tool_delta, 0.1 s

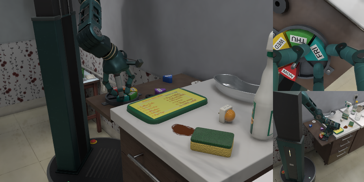R -71 382 942, 11 99 11, -79 16 -60, 32, tips 0 -25 152, 20 12 152, -21 12 152. Base. Camera 391, -1 37 93, 100 4 0

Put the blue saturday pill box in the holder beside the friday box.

R500500500500500500517t500490500i510506500m491505500 B500500500
